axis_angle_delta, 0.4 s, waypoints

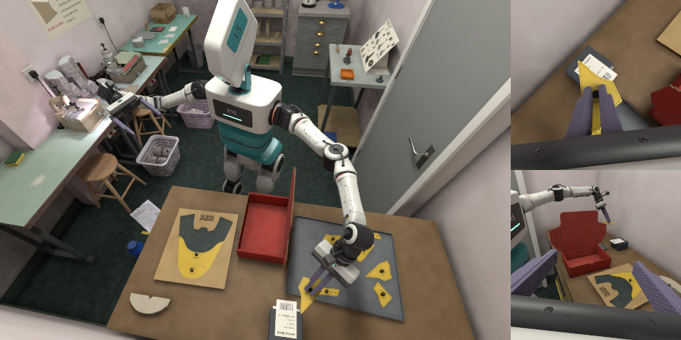R 392 -278 428, 14 96 -23, 98 -16 -10, 128. L 622 577 249, 48 -19 -86, -36 -93 0, 11. Base. Camera 843 507 1078, -54 -31 -79, -48 88 -2

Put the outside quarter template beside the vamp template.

right position: 0.0 0.0 0.0
left position: 7.1 -10.8 6.7; rotation: 0.01 0.02 1.00 17.4; gripper: 0.0
base: 0.0 0.0 0.0
